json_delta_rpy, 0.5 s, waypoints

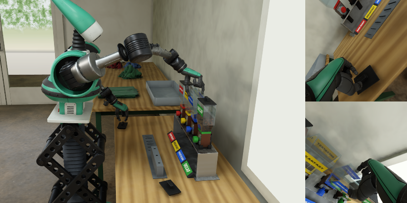R 595 -67 1110, 13 -24 -96, 99 0 14, 36, tips 15 12 124, 15 80 125, 6 45 63, -10 42 56, -22 42 51. L 235 404 793, 3 19 -98, -98 17 0, 12, tips 15 -27 124, 15 -66 126, 7 -43 75, -10 -40 66, -21 -39 60. Base. Camera 196 -1385 1484, 13 95 -30, 99 -13 2

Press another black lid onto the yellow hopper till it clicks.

{"right": {"position": {"x": -1.7, "y": -6.5, "z": -7.8}, "rotation": {"roll": -0.1, "pitch": -0.1, "yaw": 0.2}, "grip": 0.21, "thumb": {"thumb_x": 0.0, "thumb_y": 12.0, "thumb_z": -1.1}, "index": {"index_x": 0.9, "index_y": -11.5, "index_z": -1.1}, "middle": {"middle_x": 0.0, "middle_y": -0.5, "middle_z": 0.7}, "ring": {"ring_x": 0.4, "ring_y": -1.2, "ring_z": 1.2}, "little": {"little_x": 0.7, "little_y": -0.9, "little_z": 0.7}}, "left": {"position": {"x": 0.7, "y": 1.3, "z": -24.7}, "rotation": {"roll": -0.5, "pitch": -0.1, "yaw": 0.4}, "grip": 0.00, "thumb": {"thumb_x": -0.5, "thumb_y": -8.3, "thumb_z": 0.0}, "index": {"index_x": 1.5, "index_y": 11.7, "index_z": 0.2}, "middle": {"middle_x": -0.1, "middle_y": -0.1, "middle_z": -0.7}, "ring": {"ring_x": -0.1, "ring_y": 0.5, "ring_z": -0.4}, "little": {"little_x": 0.0, "little_y": -0.2, "little_z": -0.1}}, "base": {"forward": -0.4, "left": -0.3, "turn_left": 0.0}}
